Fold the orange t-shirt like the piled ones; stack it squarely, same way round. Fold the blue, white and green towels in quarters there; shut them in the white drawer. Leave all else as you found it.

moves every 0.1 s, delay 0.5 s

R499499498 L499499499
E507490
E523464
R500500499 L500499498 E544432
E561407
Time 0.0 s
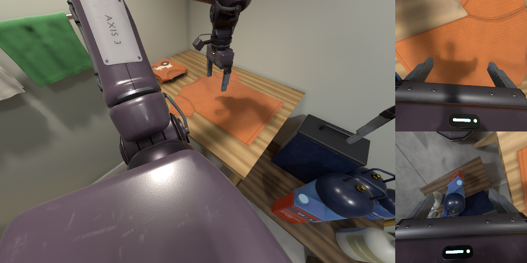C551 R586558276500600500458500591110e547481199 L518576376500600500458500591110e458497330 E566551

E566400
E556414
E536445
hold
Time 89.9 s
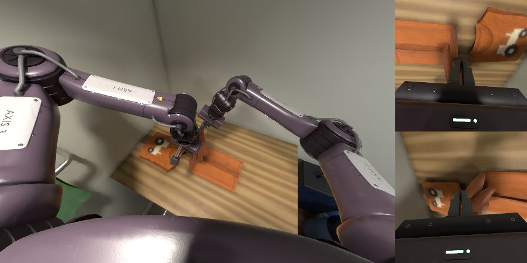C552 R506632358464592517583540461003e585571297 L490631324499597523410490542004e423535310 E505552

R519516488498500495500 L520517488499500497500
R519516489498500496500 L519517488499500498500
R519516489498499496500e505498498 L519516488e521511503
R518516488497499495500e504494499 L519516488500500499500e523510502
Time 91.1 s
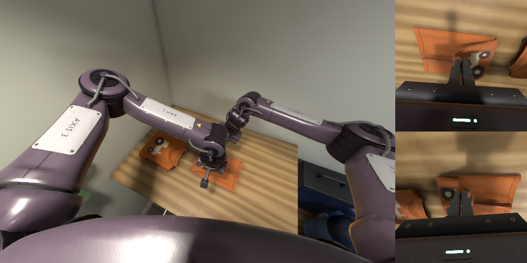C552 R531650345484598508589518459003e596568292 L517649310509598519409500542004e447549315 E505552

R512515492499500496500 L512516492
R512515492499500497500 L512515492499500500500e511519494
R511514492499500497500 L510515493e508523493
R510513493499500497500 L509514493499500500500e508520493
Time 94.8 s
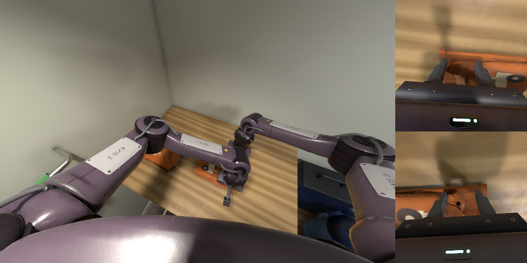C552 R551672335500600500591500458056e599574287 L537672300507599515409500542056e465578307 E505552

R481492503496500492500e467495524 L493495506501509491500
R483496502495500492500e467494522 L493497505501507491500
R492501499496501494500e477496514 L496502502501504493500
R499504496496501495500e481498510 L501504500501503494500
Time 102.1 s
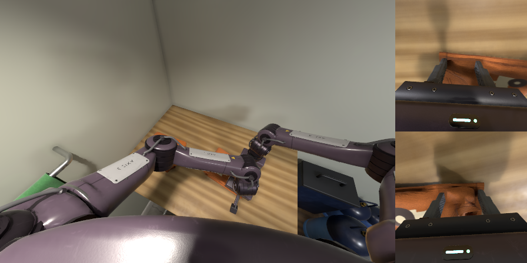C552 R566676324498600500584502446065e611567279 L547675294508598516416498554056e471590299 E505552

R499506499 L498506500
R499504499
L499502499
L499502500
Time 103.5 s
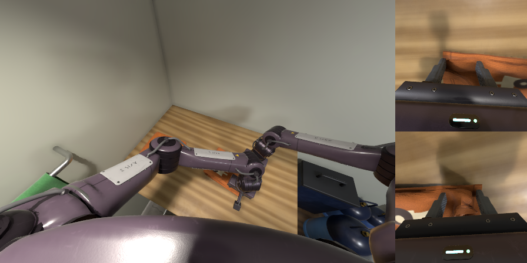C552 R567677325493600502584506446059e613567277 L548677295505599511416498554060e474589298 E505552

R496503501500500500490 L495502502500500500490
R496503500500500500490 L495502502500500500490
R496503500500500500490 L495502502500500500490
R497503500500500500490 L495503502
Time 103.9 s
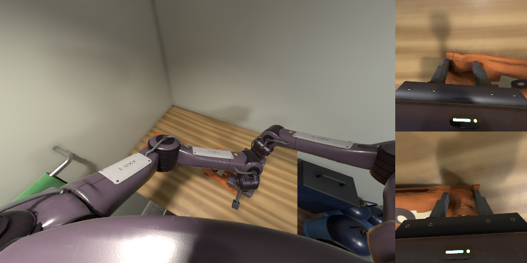C552 R566677325493600501584506446049e612567279 L547677296505599511416498554047e473589299 E505552

R497503500500500499490 L495503502500500500490
R497503500499500499490 L494503502
R498504500499500499491 L495504502499499500493
L495504501
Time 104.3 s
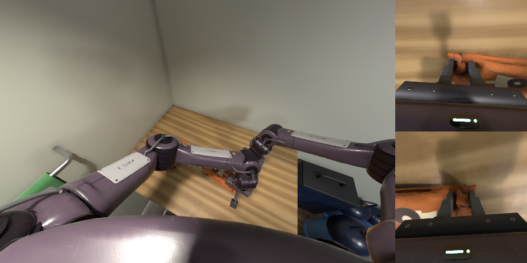C552 R564677327493600502584507446030e611567279 L546677297505599511416498554028e472589299 E505552

R500504499 L496504501500500501500
hold
L496504500500500501495
R500504499500500499490
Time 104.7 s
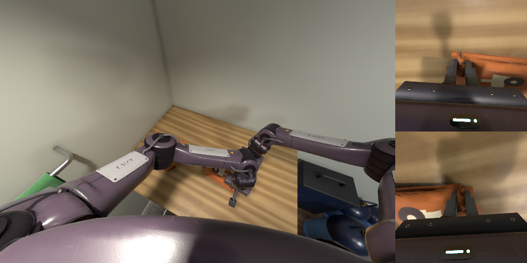C552 R563677328492600502584507446015e610568280 L545676298506599512416498554015e470588300 E505552

hold
R499504499500500500497
R499504500500500500495
R500504500500500499495
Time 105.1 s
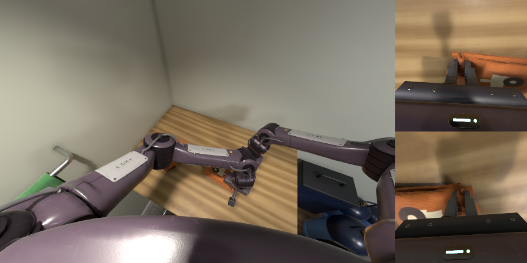C552 R562677328493600501584507446013e610568281 L544676298506599512416499554013e469589301 E505552

hold
hold
hold
hold
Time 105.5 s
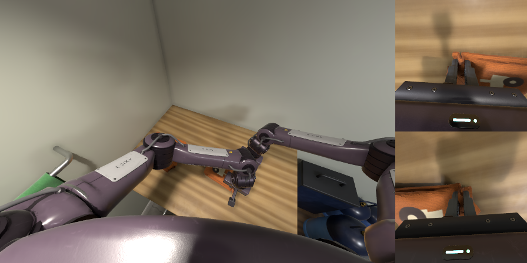C552 R562677328492600501584507446009e610568281 L544676298506599512416499554012e469589301 E505552

R497497501501500501500 L494497503
R494490503 L491491504501500502500
R491486504501500502500 L490486505501500502500
R490483504502500502500 L489483505502500502500
R489481504502500502500 L489482504502500502500e500485508
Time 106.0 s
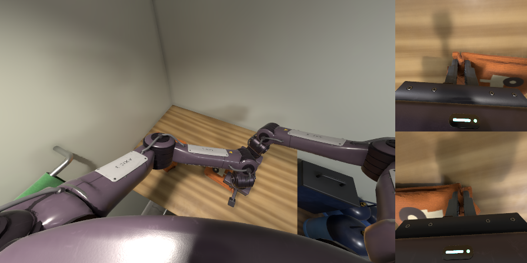C552 R562677328493600501584507446009e610568281 L544676298506599512416499554012e469589301 E505552

R489481505501500503500 L489481505502500502500e501479510
R488480507501500503500 L488481507503500502500e500477511
R486479507502499503500 L487481508503500503500e499476511
R485479507502499503500 L485479508502500503500e498475510
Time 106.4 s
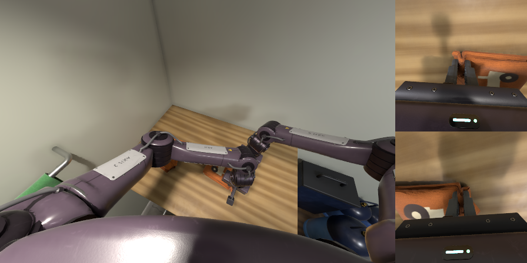C552 R560672329490599502583510446009e610566279 L541672299504599513416496554012e467586302 E505552

R485478509502500504500 L485478508502500502500e496473510
R483479509501500504500 L484479509503500502500e495469510
R482479510502500503500 L482479510503500503500e495466509
R481478511502500503500 L481479511503500502500e495464507
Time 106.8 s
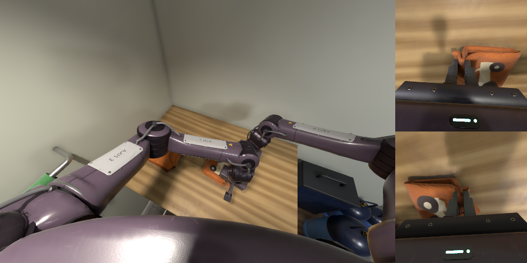C552 R556665331487599504583514446009e611564280 L537665302501599516416492554012e466579306 E505552

R480479511502500503500 L480479511503500502500e493462506
R480479512503500503500e495499505 L480479511502500503500e494462503
R481479510502500503500e492492509 L481478511502500503500e494463501
R482478509502500503500 L482478510503500502500e494466499
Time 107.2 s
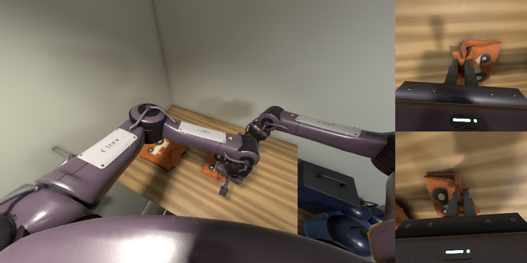C552 R549656335481598506582519447009e610561281 L530656306498598520417487554012e465567310 E505552

R483478509503500503500 L483479509503500503500e496468497
R485478508502500503500 L485478508502500504500e498469495
R487477507502500504500 L487477506502500504500e500469493
R489477506502500504500 L489477505502500504500e501471492
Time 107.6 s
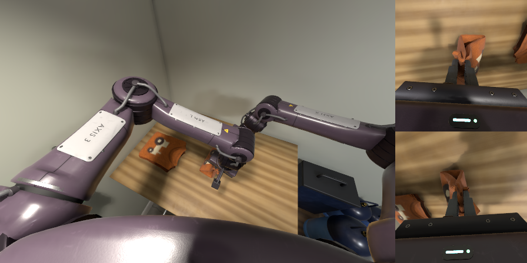C552 R541646341477597510581525447009e608559284 L522646311495597524417482553012e462550313 E505552

R490478505502500504500 L490478505502500504500e502472490
R490478504503500505500 L490479505502500504500e503474489
R492479504503500504500 L491479504502500504500e503479490
R493480503502499504500 L493480503502500505500e505480490
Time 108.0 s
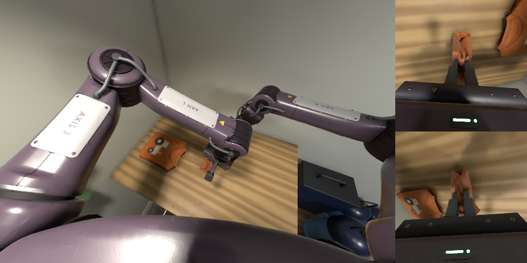C552 R534637345473595513580530448009e606555287 L515637316491596527418477553012e460535311 E505552

R493481503502499504500 L494482502502500504500e506480488
R494483502502500503500 L494484502502500504500e504484490
R495486501501500503500 L495486501502500503500
R497492500 L497491500501500502500
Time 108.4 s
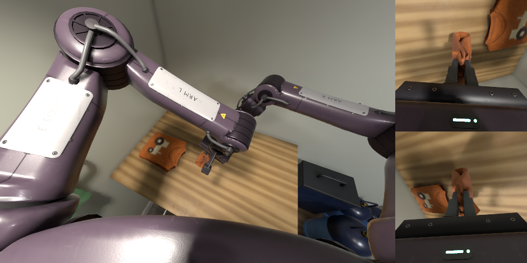C552 R530627348467593516577537448009e606553286 L511627319485594530420471552012e460522307 E505552

R498497500
hold
R499499499
hold
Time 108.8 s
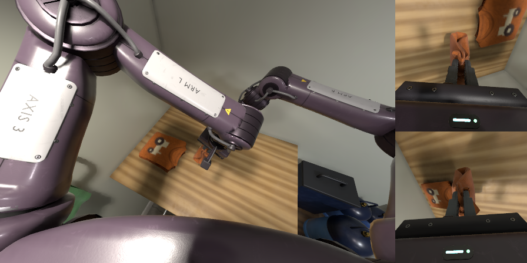C552 R527619349462591518576542450009e607551286 L508619320480592532422465551012e462513302 E505552

hold
hold
hold
hold
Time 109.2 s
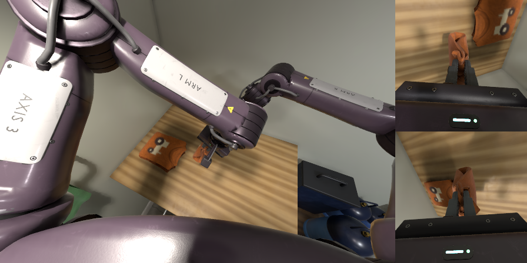C552 R527617350460590518575543450008e607550285 L508617321478592533422463551012e462512301 E505552

hold
hold
hold
hold
hold
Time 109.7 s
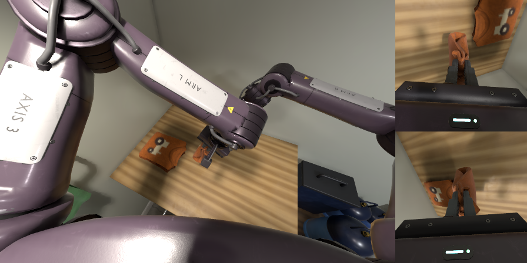C552 R527617350460590518575543450008e607550285 L508617321478592533422463551012e462512302 E505552

B500500508
B500500524
B500500541
B500500554
B500500561
R498499499501500500500 B500500562
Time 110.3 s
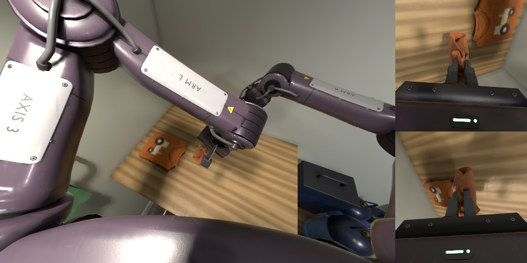C552 R527617350460590518575543450008e607550286 L508617321478592533422463551012e462512302 E505552

B500500557
B500500547
B500500533
B500500515
